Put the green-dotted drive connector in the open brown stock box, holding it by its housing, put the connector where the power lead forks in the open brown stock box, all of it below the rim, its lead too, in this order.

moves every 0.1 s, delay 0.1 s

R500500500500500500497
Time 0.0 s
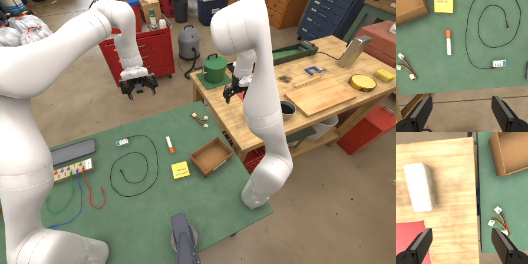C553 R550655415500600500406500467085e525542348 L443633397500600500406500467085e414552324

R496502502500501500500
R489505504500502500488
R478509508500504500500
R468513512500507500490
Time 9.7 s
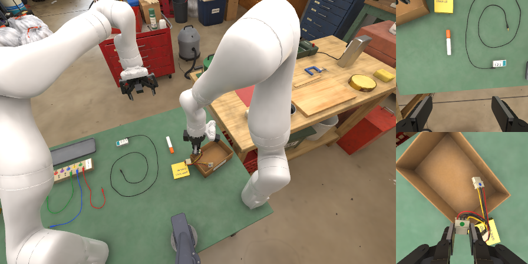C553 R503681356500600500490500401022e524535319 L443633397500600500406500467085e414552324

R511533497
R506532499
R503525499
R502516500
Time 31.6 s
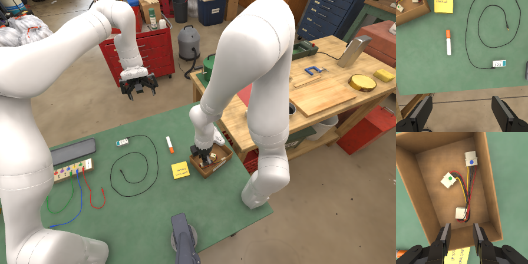C553 R509681348499600501542501409034e531532317 L443633397500600500406500467085e414552324

R500448500
R500452500
R500464501
R500477501
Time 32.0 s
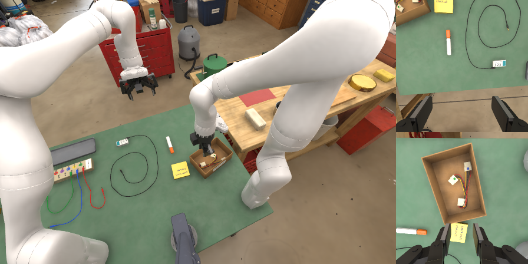C553 R509661348499600501542501409034e555527312 L443633397500600500406500467085e414552324

R500489500
hold
R499500500
hold
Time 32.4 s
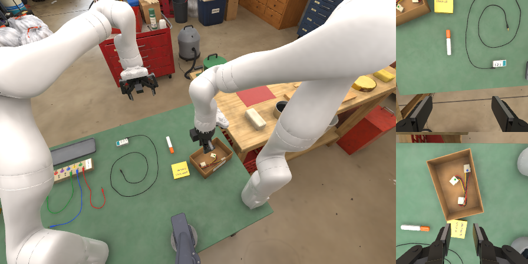C553 R509658348500600501542501409034e557527313 L443633397500600500406500467085e414552324

hold
hold
hold
hold
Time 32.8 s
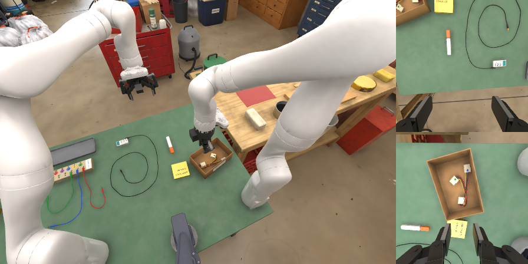C553 R509658348500600501542501409034e557527313 L443633397500600500406500467085e414552324

hold
hold
hold
hold
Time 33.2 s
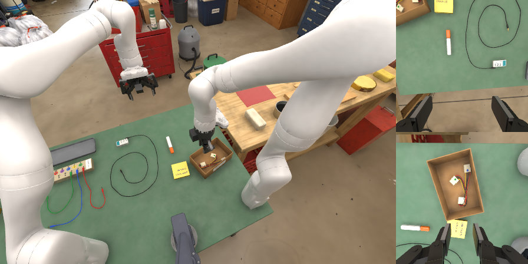C553 R509658348500600501542501409034e557527313 L443633397500600500406500467085e414552324

done
